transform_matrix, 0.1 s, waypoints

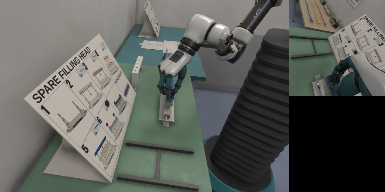R 560 -334 134, 0 2 -100, 96 -29 -1, 20, tips 18 29 124, 23 64 125, 5 64 125, -10 43 56, -22 41 51. Base. Camera 1023 -122 470, -66 -46 -59, -60 79 6
matrix: 0.289 0.957 -0.004 0.560 0.957 -0.289 0.015 -0.334 0.013 -0.008 -1.000 0.134; gripper: 0.020; thumb: 0.018 0.029 0.124; index: 0.023 0.064 0.125; middle: 0.005 0.064 0.125; ring: -0.010 0.043 0.056; little: -0.022 0.041 0.051
base: 0.000 0.000 0.000

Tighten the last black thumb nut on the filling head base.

matrix: 0.571 0.821 -0.005 0.560 0.821 -0.570 0.015 -0.334 0.009 -0.013 -1.000 0.135; gripper: 0.004; thumb: 0.025 0.067 0.105; index: 0.020 0.044 0.118; middle: 0.005 0.046 0.117; ring: -0.010 0.043 0.055; little: -0.021 0.041 0.052
